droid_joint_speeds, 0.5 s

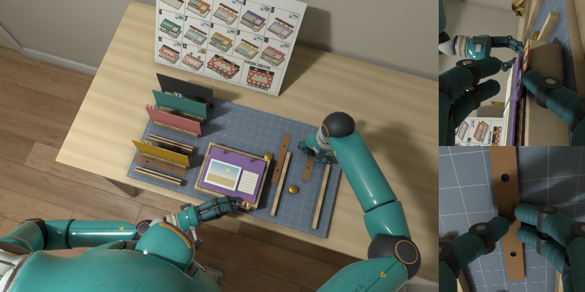R joints 67 56 -62 80 -101 81 -52, 528 -290 831, 1 0 -100, -3 -100 0, 5, tips 0 -11 144, 12 11 145, -12 12 147. L joints 15 28 -64 118 -56 -19 79, 302 -106 873, 59 -81 -2, -11 -6 -99, 20, tips 0 19 145, 12 -18 146, -12 -18 147. Torso joints 480. Base. Camera 165 -121 1839, 29 10 -95, 31 -95 0

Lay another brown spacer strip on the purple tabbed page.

[0.00, 0.00, 0.00, 0.00, 0.00, 0.00, 0.00, 0.99, 0.000, 0.000, 0.000, 0.000, 0.000, 0.000, 0.000, 0.000, 0.000, 0.21, 0.10, -0.18, 0.25, 0.43, -0.37, -0.16, 0.84, 0.000, 0.000, 0.000, 0.000, 0.000, 0.000, 0.000, 0.000, 0.000, -0.001, 0.000, 0.000, 0.000]
